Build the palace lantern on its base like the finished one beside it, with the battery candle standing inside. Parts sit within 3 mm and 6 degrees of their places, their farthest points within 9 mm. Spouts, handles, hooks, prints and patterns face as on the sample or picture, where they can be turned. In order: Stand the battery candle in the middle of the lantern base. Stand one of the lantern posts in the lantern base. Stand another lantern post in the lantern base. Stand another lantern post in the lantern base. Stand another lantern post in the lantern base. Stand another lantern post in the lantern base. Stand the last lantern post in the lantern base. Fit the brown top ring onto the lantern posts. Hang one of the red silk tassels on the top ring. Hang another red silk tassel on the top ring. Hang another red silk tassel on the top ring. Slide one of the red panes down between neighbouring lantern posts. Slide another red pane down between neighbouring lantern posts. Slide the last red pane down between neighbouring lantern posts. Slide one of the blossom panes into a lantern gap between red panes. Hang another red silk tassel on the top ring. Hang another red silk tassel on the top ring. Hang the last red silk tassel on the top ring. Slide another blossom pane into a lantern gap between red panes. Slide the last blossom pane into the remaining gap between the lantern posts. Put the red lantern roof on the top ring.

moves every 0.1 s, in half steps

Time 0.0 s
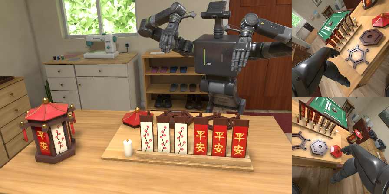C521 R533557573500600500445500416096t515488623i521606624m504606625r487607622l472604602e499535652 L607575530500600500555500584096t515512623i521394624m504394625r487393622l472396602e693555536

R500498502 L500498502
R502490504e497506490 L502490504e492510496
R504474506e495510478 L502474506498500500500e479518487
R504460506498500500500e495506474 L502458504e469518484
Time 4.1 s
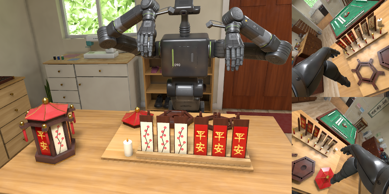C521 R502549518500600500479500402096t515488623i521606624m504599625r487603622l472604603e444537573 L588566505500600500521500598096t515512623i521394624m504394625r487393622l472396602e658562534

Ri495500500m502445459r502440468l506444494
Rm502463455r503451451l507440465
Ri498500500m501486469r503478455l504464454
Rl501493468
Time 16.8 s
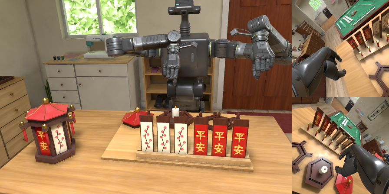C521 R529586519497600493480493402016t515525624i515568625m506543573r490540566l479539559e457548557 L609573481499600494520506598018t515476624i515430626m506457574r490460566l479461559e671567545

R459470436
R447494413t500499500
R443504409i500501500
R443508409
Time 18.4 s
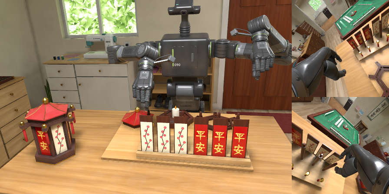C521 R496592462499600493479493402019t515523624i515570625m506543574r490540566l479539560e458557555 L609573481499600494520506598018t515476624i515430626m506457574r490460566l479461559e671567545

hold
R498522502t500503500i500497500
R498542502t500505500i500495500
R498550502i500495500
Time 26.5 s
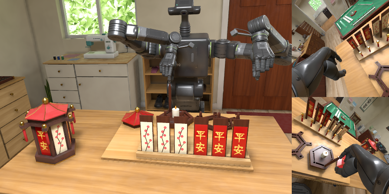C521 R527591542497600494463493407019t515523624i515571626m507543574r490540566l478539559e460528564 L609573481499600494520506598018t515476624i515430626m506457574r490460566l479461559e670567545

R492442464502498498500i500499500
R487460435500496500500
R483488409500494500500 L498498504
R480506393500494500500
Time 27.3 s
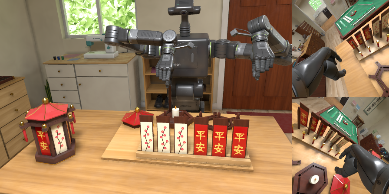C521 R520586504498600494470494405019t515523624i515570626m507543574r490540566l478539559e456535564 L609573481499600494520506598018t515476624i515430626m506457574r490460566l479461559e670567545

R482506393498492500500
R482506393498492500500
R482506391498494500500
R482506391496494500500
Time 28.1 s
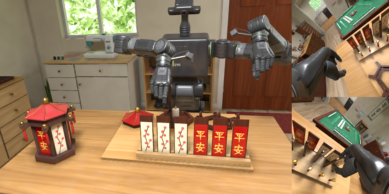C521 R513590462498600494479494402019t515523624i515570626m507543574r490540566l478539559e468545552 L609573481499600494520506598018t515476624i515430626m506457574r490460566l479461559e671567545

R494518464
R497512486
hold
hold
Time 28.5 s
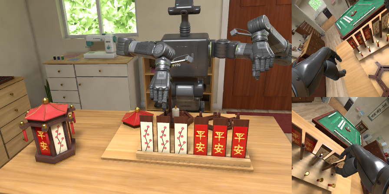C521 R512592458498600493479493402019t515523624i515570626m507543574r490540566l478539559e471547550 L609573481499600494520506598018t515476624i515430626m506457574r490460566l479461559e671567545

R500498504
R500502502t500502500i500497500
R500520502498498498500t500504500i500494500
R500538504
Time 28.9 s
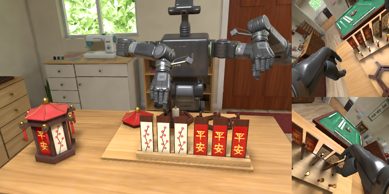C521 R513595458499600493480493402014t515526624i515566626m507543574r490540566l478539559e471548550 L609573481499600494520506598018t515476624i515430626m506457574r490460566l479461559e671567545

R498546504t500504500i500494500
R498538502t500503500i500494500
R500522502t500503500i501494500
Rt500503500i501494500
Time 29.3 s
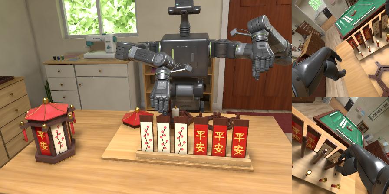C521 R513602458499600493480493402007t515530624i516559626m507543574r490540566l478539559e470552550 L609573481499600494520506598018t515476624i515430626m506457574r490460566l479461559e671567545

Rt500504500i501494500
Rt500504500i501494500
Rt500502500i500496499
R498496502t501506498i501492497m500501499r500500498l501500499
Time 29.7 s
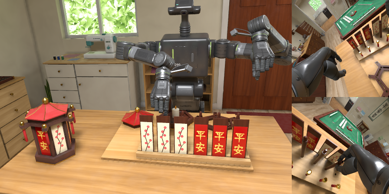C521 R513602458499600492480492402004t515530625i516556626m507543574r490540566l478539559e470552550 L609573481499600494520506598018t515476624i515430626m506457574r490460566l479461559e671567545

R498478502t501511496i502488495m500500497r500500497l501500497
R498456504t501513496i502488495m500500497
R497432510t501514496i502487495m500500497r500500497l501500497
R499420520t501514496m500500497r500500497
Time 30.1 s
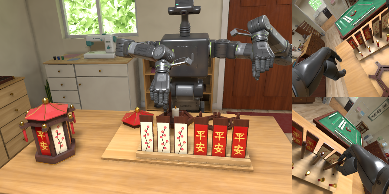C521 R513592459499600492480492402003t515531624i516555625m507543570r490540562l479539556e470548550 L609573481499600494520506598018t515476624i515430626m506457574r490460566l479461559e671567545

R498406538i502487495m500500497l501501498
R499410558t502515496i503486495m500500497r500500497l500500498
R496436584m500500497l500500498
R498468604m500500497r500501497l500500498
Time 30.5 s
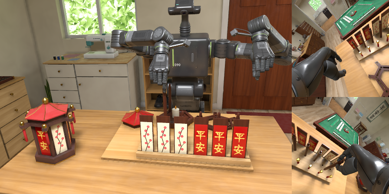C521 R513577472499600492480492402002t515533624i518555626m507544566r490540559l479539553e464539556 L609573481499600494520506598018t515476624i515430626m506457574r490460566l479461559e671567545

R498490616i501485494m500500497l500501498
R498496618
R498500618m500501498r500501498l500501499e452484545
R498502618e458482546
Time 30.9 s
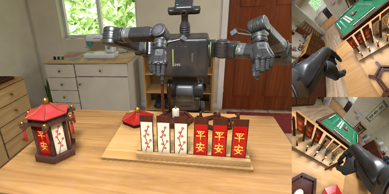C521 R513577495499600491480491402003t515532624i516555626m507544563r490541557l478541552e452535566 L609573481499600494520506598018t515476624i515430626m506457574r490460566l479461559e671567545

R500502620
R500504618t503514495r500502499l500501499
R498518608
R497538588
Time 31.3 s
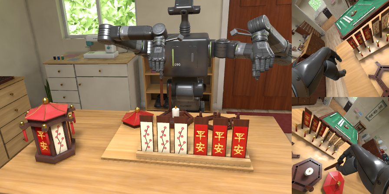C521 R513579518499600491480491402003t515532624i516555626m507545563r490543556l478542551e445533575 L609573481499600494520506598018t515476624i515430626m506457574r490460566l479461559e671567545

R499558558
R500570530
R499564512e499522490
R498550504
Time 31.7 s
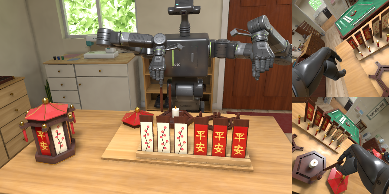C521 R513592523499600492480492402003t515532624i516555626m507545563r490543555l478542550e442538575 L609573481499600494520506598018t515476624i515430626m506457574r490460566l479461559e671567545

R500524502
hold
hold
hold
R498500502
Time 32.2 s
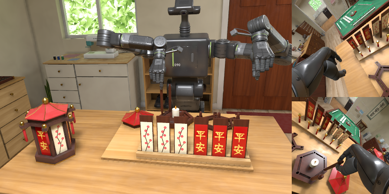C521 R513594523499600492480492402003t515532624i516555626m507545563r490543555l478542550e442539574 L609573481499600494520506598018t515476624i515430626m506457574r490460566l479461559e670567545

R500502500
R500504500500500502500
R500504500
R500504502
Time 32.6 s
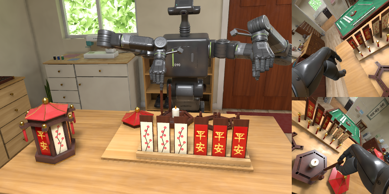C521 R513595523498600492480492402003t515532624i516555626m507545563r490543555l478542550e443539573 L609573481499600494520506598018t515476624i515430626m506457574r490460566l479461559e670567545

R500504502
R500506504
R498506502
R498508502
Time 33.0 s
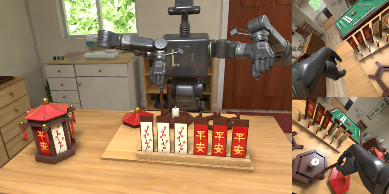C521 R513597523498600493480492402003t515532624i516555626m507545563r490543555l478542550e443540573 L609573481499600494520506598018t515476624i515430626m506457574r490460566l479461559e670567545

R498506502
hold
R500502504
hold
hold
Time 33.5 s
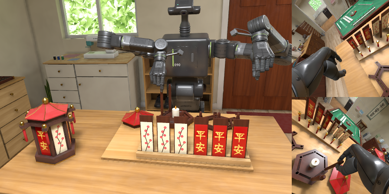C521 R513597523498600492480492402003t516532624i517555626m507545563r490543555l478542550e443541572 L609573481499600494520506598018t515476624i515430626m506457574r490460566l479461559e670567545

Rt502510497i502489496
R498500504t501504499i501496499
R498498504t500499500i500501500
R498494502t500499500
R498480502t500498500i500502500
R500464504t500498500i499502500
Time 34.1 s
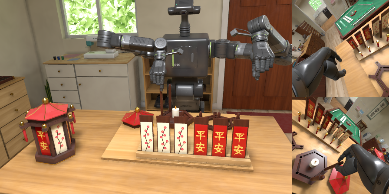C521 R513595523498600492480492402006t515530624i516557626m507545563r490543555l478542550e443540573 L609573481499600494520506598018t515476624i515430626m506457574r490460566l479461559e670567545

R499452514t500495500i499507500m500500502r500499501l500499501
R501452524t500491500i499513499m500498504r500499502l501497503
R500470532502500498500t500493500m500499507r500498506l500499504
R500490534t500497501m500500504r500499504l500499503
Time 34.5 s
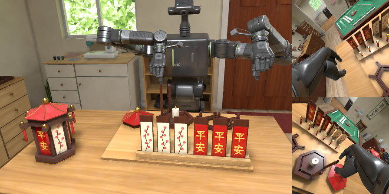C521 R514588528499600493480493402019t515522624i515569625m507543569r490541560l478540554e443536576 L609573481499600494520506598018t515476624i515430626m506457574r490460566l479461559e670567545

R499500524t500501500m499501506r500499507l501500505
R499500512
Rt500501500m500499503r500499503l501500504
Rm500500502r500500502l500500502
hold
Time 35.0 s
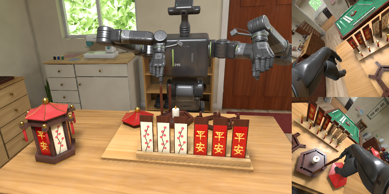C521 R514588530499600493480493402019t515523624i515571625m506543573r491540565l479539559e442536576 L609573481499600494520506598018t515476624i515430626m506457574r490460566l479461559e670567545

R496502502502500500500
R494506504
R496512504
R500520504
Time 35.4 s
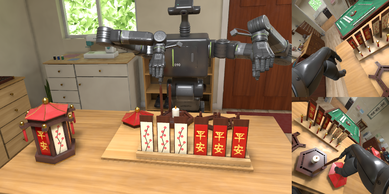C521 R513589530499600494480494402019t515523624i515570625m506543574r490541566l479539559e442536576 L609573481499600494520506598018t515476624i515430626m506457574r490460566l479461559e670567545

R504526502
R504530502
R502532502i500500501
R500530504i499500501
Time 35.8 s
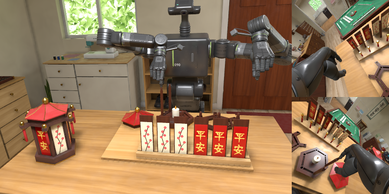C521 R514593529499600493480492402019t515523624i515570625m506544574r490541566l479539559e442538574 L609573481499600494520506598018t515476624i515430626m506457574r490460566l479461559e670567545

R498524504i499500502
hold
hold
hold
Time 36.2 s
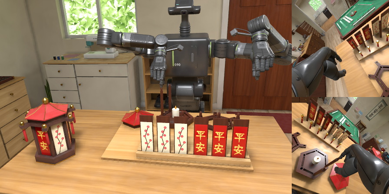C521 R515593529499600491480491403019t515523624i514571626m506543574r490541566l479539559e442538574 L609573481499600494520506598018t515476624i515430626m506457574r490460566l479461559e670567545

R496502504e502494502
R496480502i501499500e504482508
R501458482i501498500e508474506
R508444460i501499499
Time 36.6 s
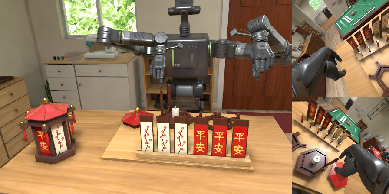C521 R514589528499600494480494402019t515523624i515570626m506544574r490541566l479539559e443536575 L608573481499600494520506598018t515476624i515430626m506457574r490460566l479461559e670567545

R516462431i500500499
R519488407
R522506391
R522510389498500500500
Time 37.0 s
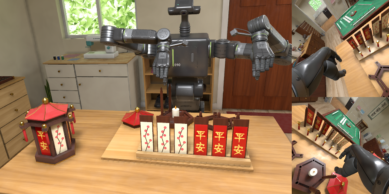C521 R518585511499600495480495402019t515523624i515570625m506544574r490541566l479539559e450535568 L609573481499600494520506598018t515476624i515430626m506457574r490460566l479461559e670567545

R522508389
R522506393
R522506393
R522508393496500500500
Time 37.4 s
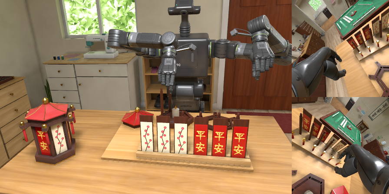C521 R523587488499600495480495402019t515523624i515570625m506544574r490541566l479539559e461539558 L609573481499600494520506598018t515476624i515430626m506457574r490460566l479461559e670567545

R522508389
R522508391
R522508395
R519508407
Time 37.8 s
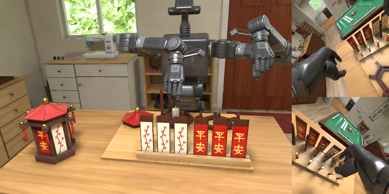C521 R527589465499600494480494402019t515523624i515570625m506544574r490541566l479539559e477544549 L609573481499600494520506598018t515476624i515430626m506457574r490460566l479461559e670567545

R513514435
R506518462
R501512486
hold
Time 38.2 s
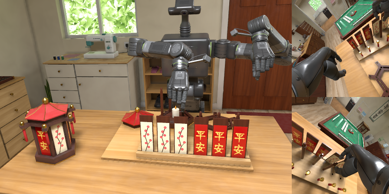C521 R529592455499600494480494402019t515523624i515570625m506544574r490541566l479539559e486548546 L609573481499600494520506598018t515476624i515430626m506457574r490460566l479461559e670567545

R498498502
hold
R498502502t500503500i500498500
R498520502t500505500i500496500
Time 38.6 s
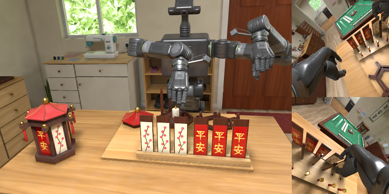C521 R529592455498600493480493402018t515524624i515570625m506544574r490541566l479539559e486548545 L609573481499600494520506598018t515476624i515430626m506457574r490460566l479461559e670567545

R498538502498500500500t500505500i500496500
R498546502t500505500i500496500
R496538502t500504500i500495500
R498522504t500504500
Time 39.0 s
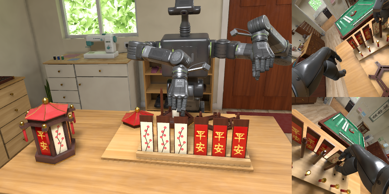C521 R529601454498600493480493402009t515530624i516565625m506544574r490541566l479539559e485552545 L609573481499600494520506598018t515476624i515430626m506457574r490460566l479461559e670567545

Rt500504500i500495500
Rt499504500i500495500
Rt499504500i500495500
Rt500501500i500499500
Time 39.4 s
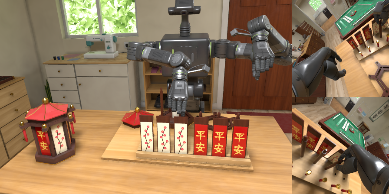C521 R529602455498600493480492402003t515534625i515560626m506544574r490541566l479539559e484553545 L609573481499600494520506598018t515476624i515430626m506457574r490460566l479461559e670567545

R498494502t501506498i501494498m500500499r500500499
R498478502t502511496i502489496m500500497r500500497l500500497
R498456504t501514495i502486495
R497432510t501514495m500500497r499500497l501500497
